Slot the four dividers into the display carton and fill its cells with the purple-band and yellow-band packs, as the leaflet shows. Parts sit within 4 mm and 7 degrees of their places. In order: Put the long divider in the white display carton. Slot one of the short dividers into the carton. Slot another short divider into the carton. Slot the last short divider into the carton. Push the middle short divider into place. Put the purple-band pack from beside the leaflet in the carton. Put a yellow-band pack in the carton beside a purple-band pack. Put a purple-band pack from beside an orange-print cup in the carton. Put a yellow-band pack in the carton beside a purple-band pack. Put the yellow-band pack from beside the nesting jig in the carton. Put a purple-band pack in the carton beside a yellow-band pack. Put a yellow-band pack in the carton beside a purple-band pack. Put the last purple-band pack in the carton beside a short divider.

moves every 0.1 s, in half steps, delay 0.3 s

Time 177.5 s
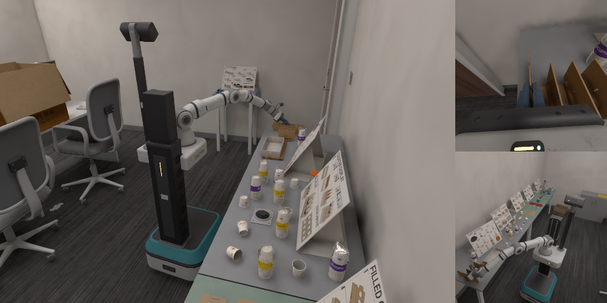C526 R612691762575561477471499404003e499621722

hold
R500486500
R500468500
R500440500
R498418498
R496412492498496500500
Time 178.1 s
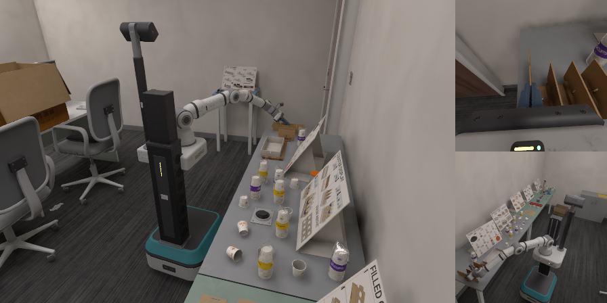C526 R612690762575561476471499404003e499620722

R494420486494492502500
R489442476490484504500
R483466466486478506500
R479484456486472506500
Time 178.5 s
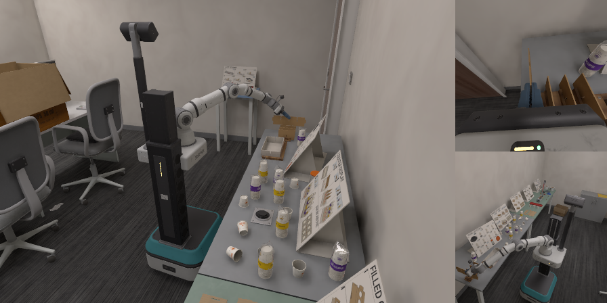C526 R611675762576561477472499404003e497609721

R475494451486468508500
R473500447486464508500
R473500447488464508500
R471500445492464508500
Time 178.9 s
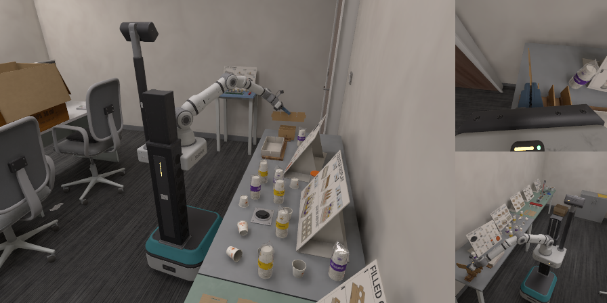C526 R608666755577562484488489401003e494592714

R471500445494464508500
R469500445496464506500
R471500447496466506500
R471500449498466508500
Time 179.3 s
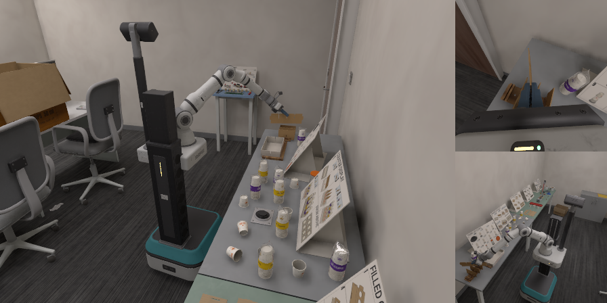C526 R602666743575566499516481403003e491577703

R473500451500468506500
R473500451500470506500
R471502451500470506500
R467502447502470506500
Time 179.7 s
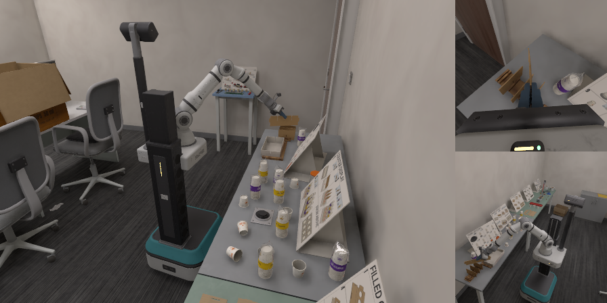C526 R595666732570570517542480411003e488568691

R465502441504470506500
R463500435506468506500
R463500433506464506500
R460500431506462508500
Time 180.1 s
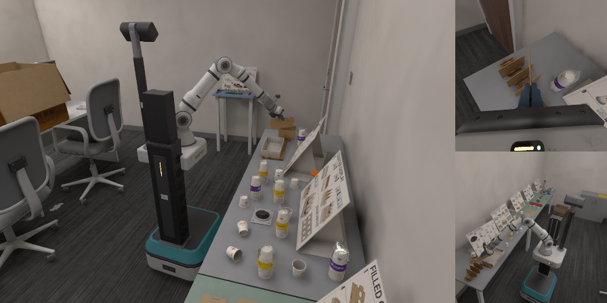C526 R589666721561572533562483423003e486563681

R458498431508464508500
R458498429510464508500
R458500431510464508500
R465510439508468506500
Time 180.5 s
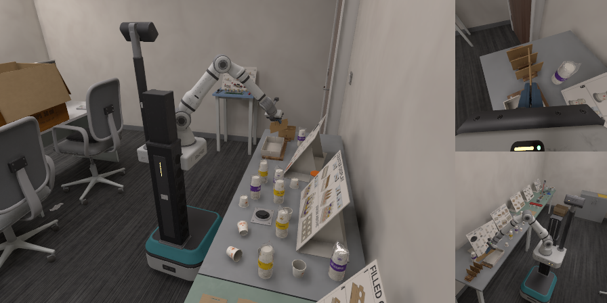C526 R581666707547572551580489441003e485560669

R473520451508474504500
R483532466506482504500
R492540482502490502500
R496536494
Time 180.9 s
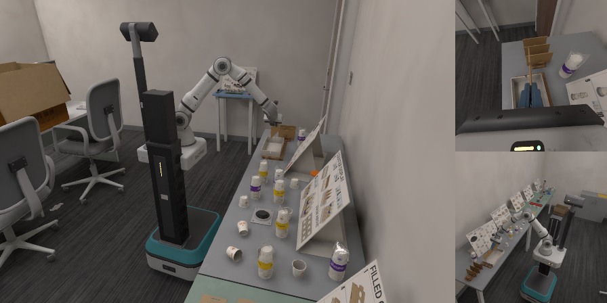C526 R572666692528570566593497463003e487561657

R498524498
R500512500500500500500
R500504500
hold
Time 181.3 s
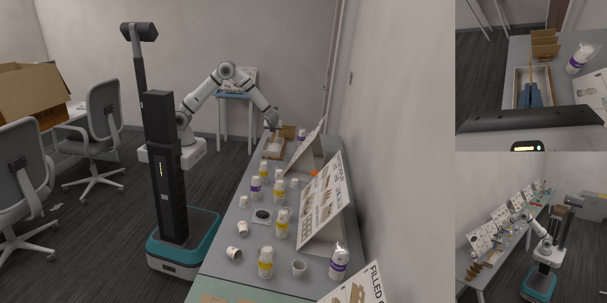C526 R569674687521568570596499472003e493567653

hold
R500508504502500502500
R500516508502502502500
R502526508
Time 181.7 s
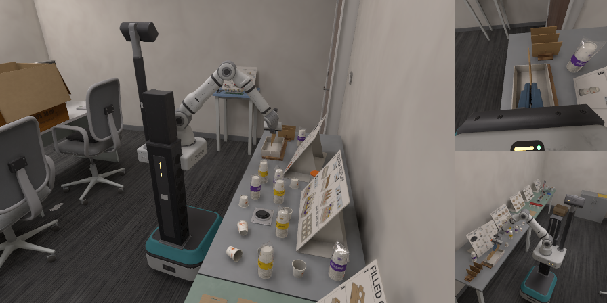C526 R569675687521568570596499472003e493567653

R500530504
R500532500
R500532498
R500528502
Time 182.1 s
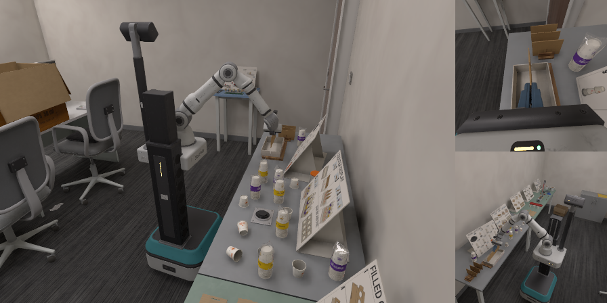C526 R569680689521568570596500471003e496570653

R502522506
R500516504504500500500
R500512498508500498500
R500516496508500496500
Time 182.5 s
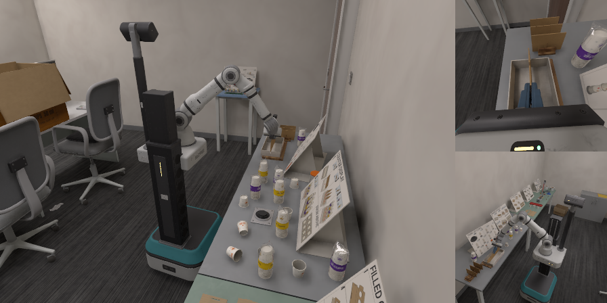C526 R569686689521568570596500471003e499573653

R500518496508500498500
R498518496508500498500
R498516498
R500512500502500500500
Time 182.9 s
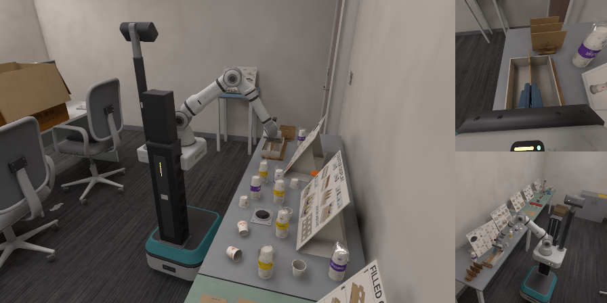C526 R569690689522563574596500471003e502577651

R500506500502500500500
R500504498
hold
hold
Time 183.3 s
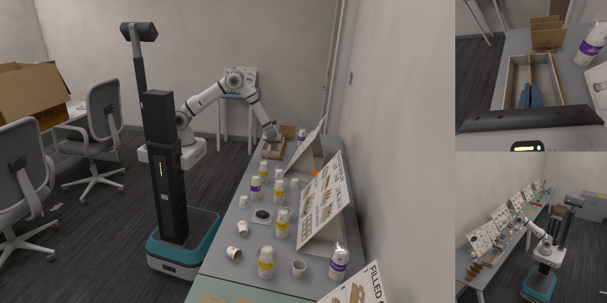C526 R569692688523561576596500471003e503579651

R500502500500500500510
R500500500
R500498500
hold
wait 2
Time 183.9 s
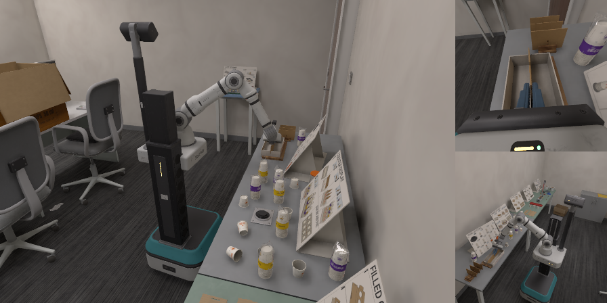C526 R569692688523561576596500471010e503579651

hold
hold
R500486500500500500508
R500470502
R502456506498504502500
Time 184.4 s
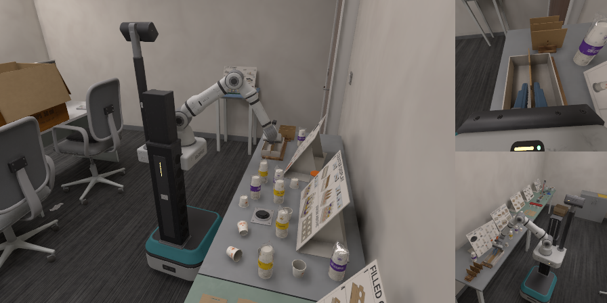C526 R569692688523561576596500471013e503579650

R504454512494510504510
R506464520490518508500
R509480526486526510500
R513492532486530512500
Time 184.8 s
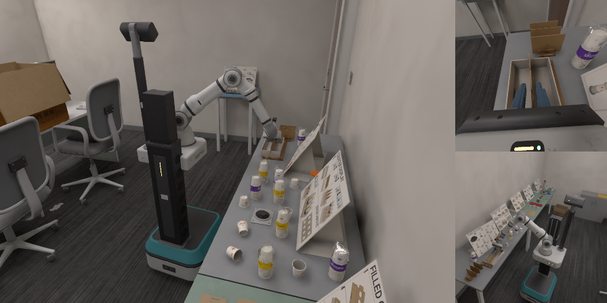C526 R569685689524562575595501469025e498573653

R513500536484532512500
R513502536484534510500
R513500538486536508500
R513500536488536506500
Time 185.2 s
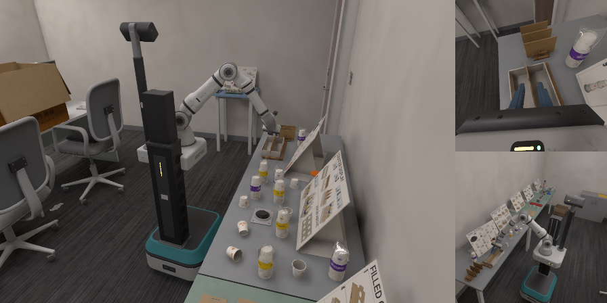C526 R572681695532571563587505451026e493567661

R513500536488536504500
R513500536490536502500
R511498534492536500500
R511498530492532498500
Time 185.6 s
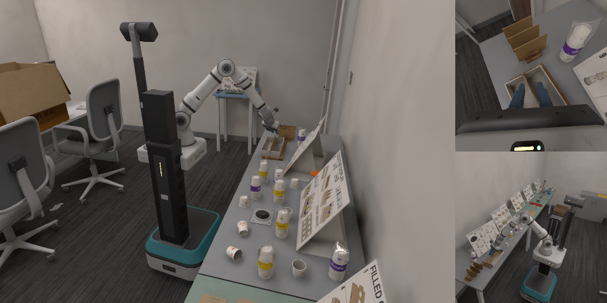C526 R574682703542579545570503429026e490564670

R511498528494530496500
R511498528494530496500
R509500526494530496500
R509498526496528494500
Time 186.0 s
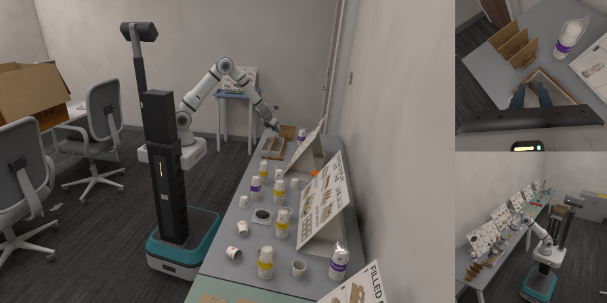C526 R577681710551581528550498413026e487564679

R511496528500528492500
R513494530502530490500
R511496532502532490500
R511498532502534488500
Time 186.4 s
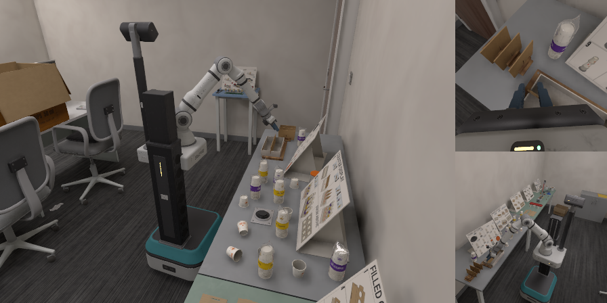C526 R579681715557581514532494405026e487565685

R513496534502536486500
R511496534502536484500
R509496532504534482500
R509496528504532482500
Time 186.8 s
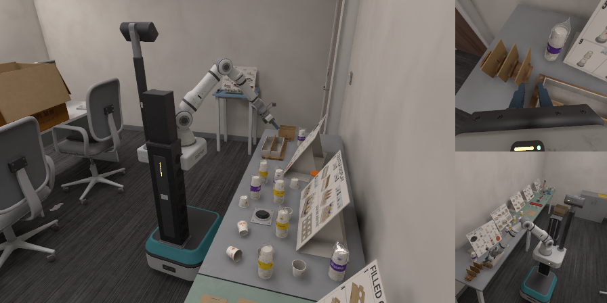C526 R582680722567575498504493400026e486569696

R509494524504528484500
R506498520504520488500
R504498512502512492500
R502498504
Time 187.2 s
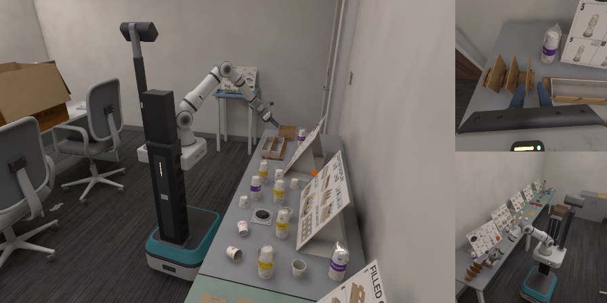C526 R583680728573567484481496402026e487573703

hold
hold
R510508498
R520518494
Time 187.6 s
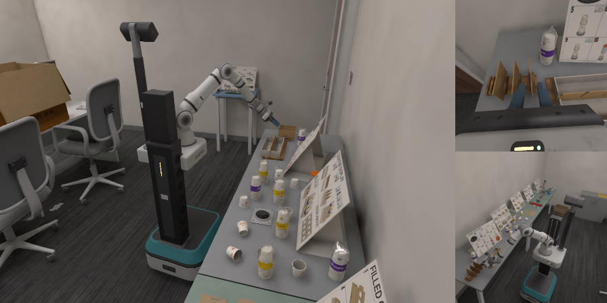C526 R584679731575562477471499404026e487576707

R532532489502502500500
R538540487
R536540489500500498500
R530534491500498498490
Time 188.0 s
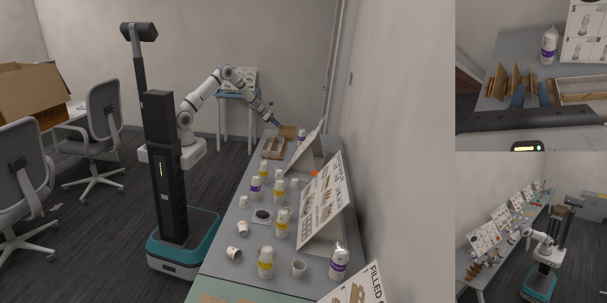C526 R587681731575562477471499404026e489578707

R520524494
R512516496500500500500
hold
hold
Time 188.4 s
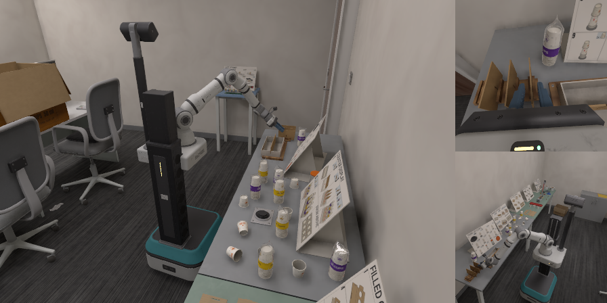C526 R595690728575562477471500404018e496587707

R500498500500500500484
hold
hold
hold
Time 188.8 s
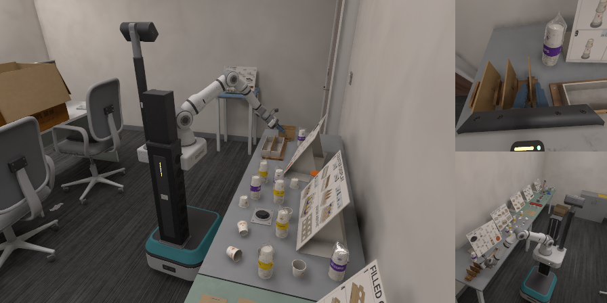C526 R596692728575562477470500404016e496588707

hold
hold
R500488500
R500470500
R500446500
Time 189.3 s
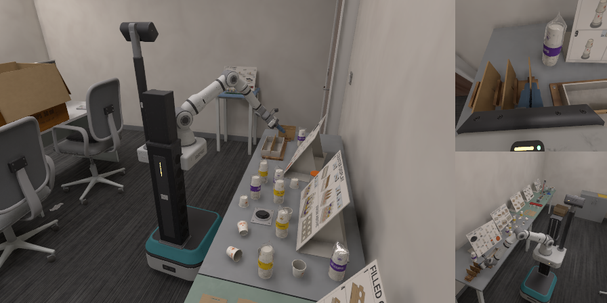C526 R596692728575562477470500404002e496588707

R498428498
R490424486
R481432470
R471454451
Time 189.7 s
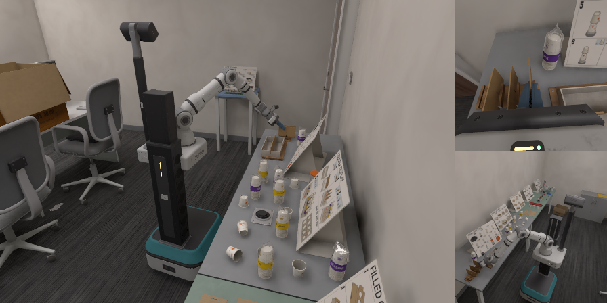C526 R596683728575562477471500404002e494585706

R461474433
R452488421
R446494417
R446498413
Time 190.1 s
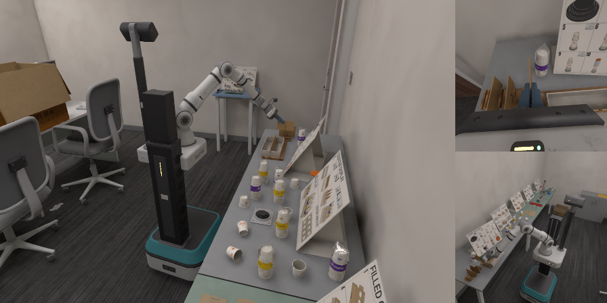C526 R591671720575562477471500404002e488573700

R446498413
R446498413
R446498413
R446500413498500502500
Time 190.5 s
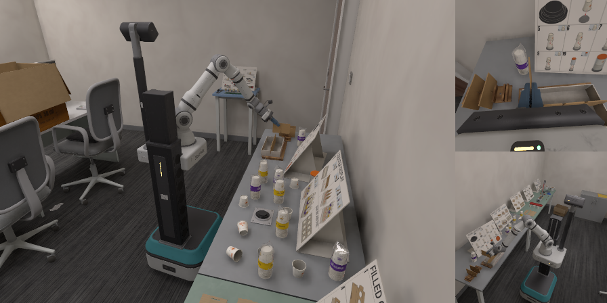C526 R579669702575562477471500404002e482563690

R448502417
R454506429
R465510445500500500500
R479512466
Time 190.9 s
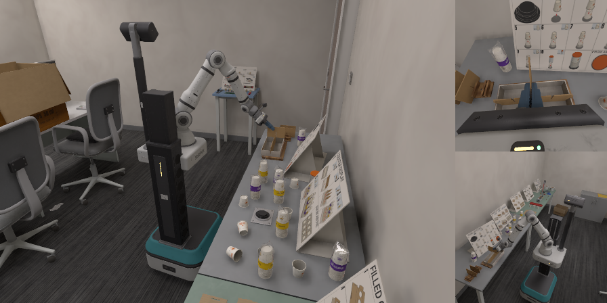C526 R566669681575562477471500404002e474554678

R492510484
R496508494
hold
hold
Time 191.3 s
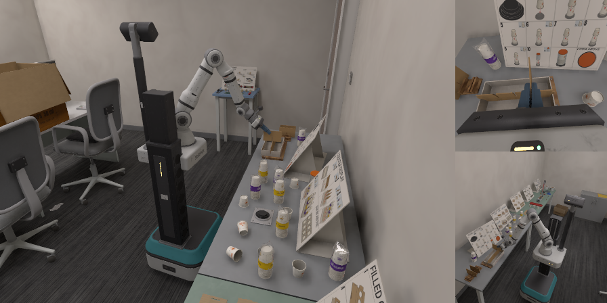C526 R560671673575562477471500404002e474553675

hold
R504502500
R508504500
R506512500
R500520500
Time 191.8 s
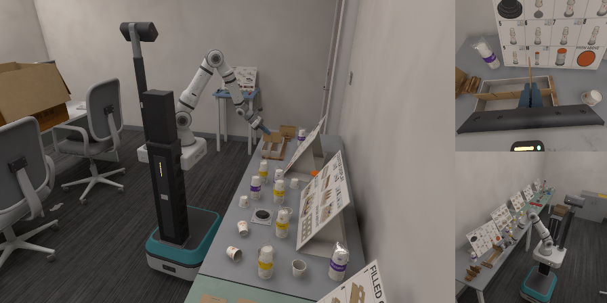C526 R560672673575562477471500404002e474553675

R500528500
R500530500498500500500
R500530498
R500530500
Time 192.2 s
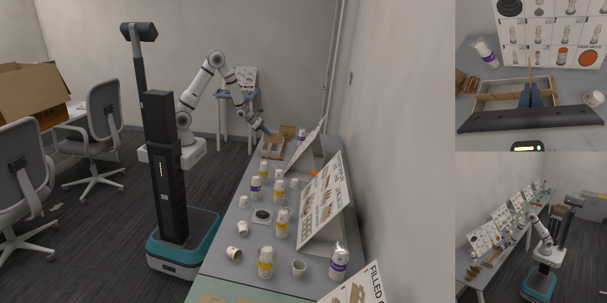C526 R561674673575562477471500404002e476554675

R500530500
R500530500
R500534500
R500536500
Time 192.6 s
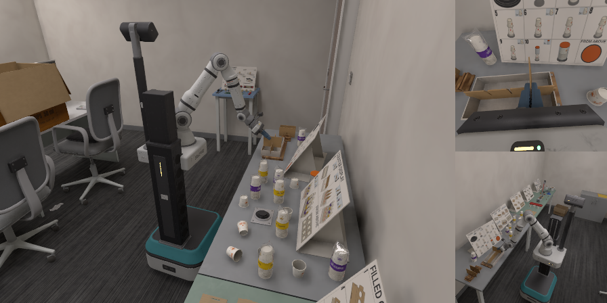C526 R561682672575562477471499404002e483560677

R500530500
R500524500
R500516500
R500510500
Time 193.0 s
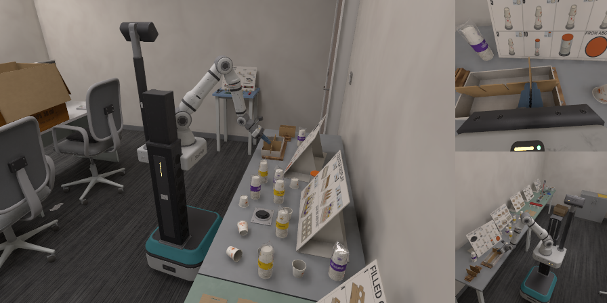C526 R561689672575562477471499404002e489565679

R500504500
hold
hold
R500500500500500500511
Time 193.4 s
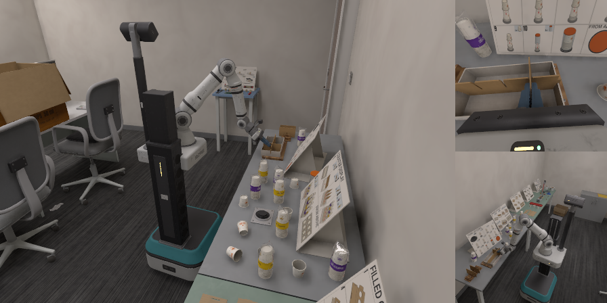C526 R561692672575562477471499404002e491567679

hold
hold
hold
hold
hold
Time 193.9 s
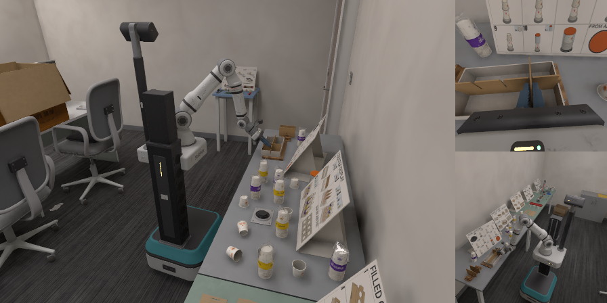C526 R561692672575562477471499404013e491567679

hold
hold
R500486500500500500507
R502470502
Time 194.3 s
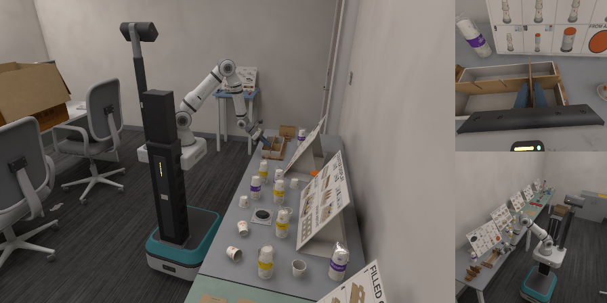C526 R561692672575562477471499404013e491567679

R506456514
R513452530500502500506
R521460556
R530474579
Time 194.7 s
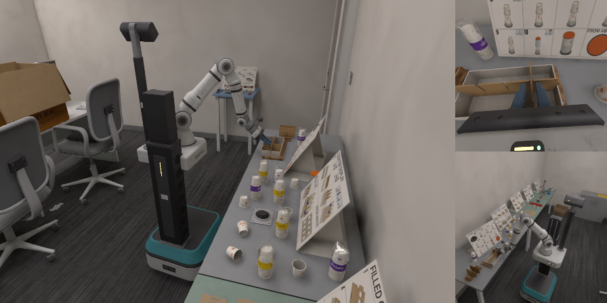C526 R562688673575562477471499404020e488564679

R536486595
R538494601502500500500
R538496603
R540496603
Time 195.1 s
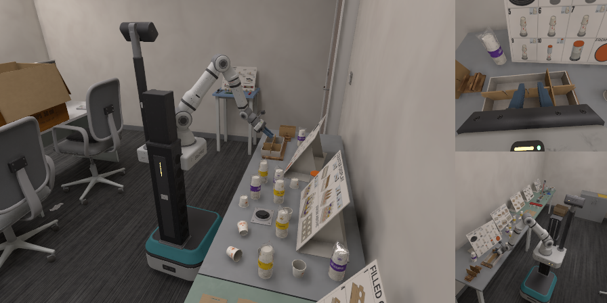C526 R568680689574562476470499405026e483562686

R540496603
R538496601
R538496601
R540494601500500498500
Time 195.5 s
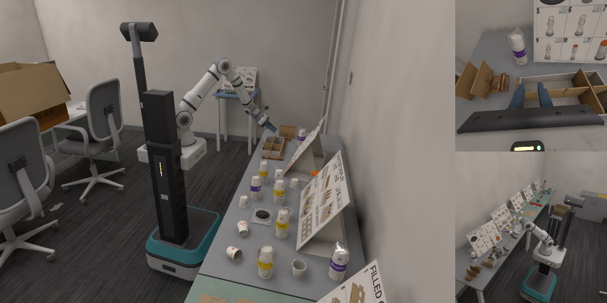C526 R577680712574562476470499405026e485569698

R536496595
R532496583
R523496560
R515498538
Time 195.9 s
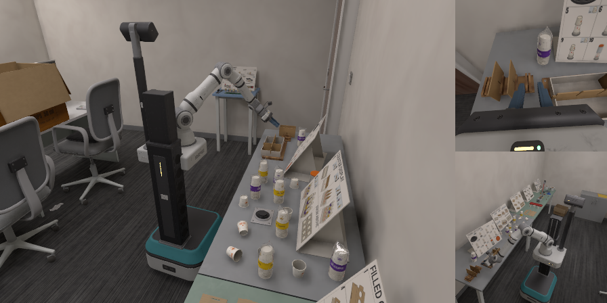C526 R584679731574562475470499405026e487575706

R506498518
hold
hold
hold
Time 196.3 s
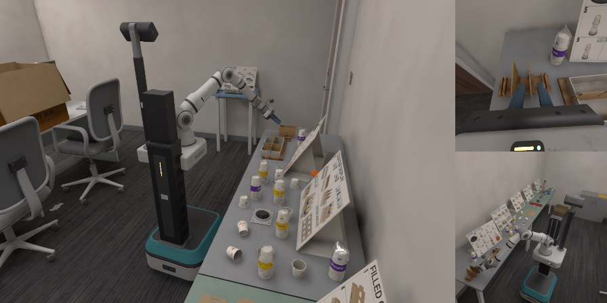C526 R589679743575562476470499405026e488583713

hold
R508508498
R518520496502498500500
R528534491
R534542489500498500500
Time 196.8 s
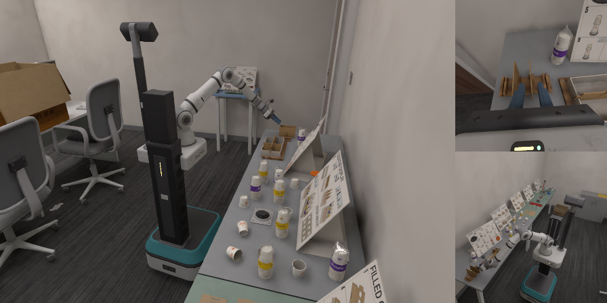C526 R589679743575562476470499405026e489584713

R534542489
R528536491500498498490
R518524496
R510514498500500500500
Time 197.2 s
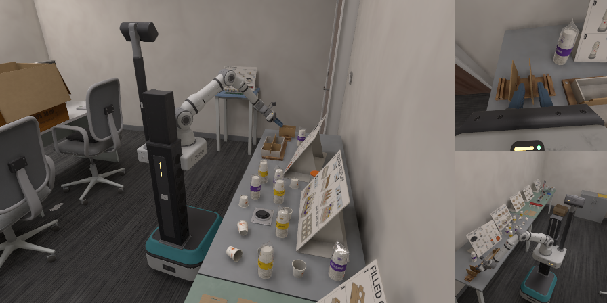C526 R594685741575562477471500404026e493589713

R506506498
hold
hold
R500500500500500500484
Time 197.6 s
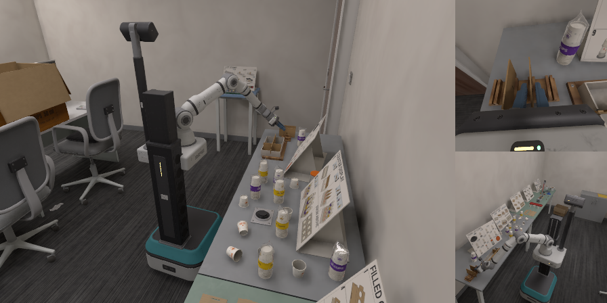C526 R599691740575562477471500404016e496595713

hold
hold
hold
hold
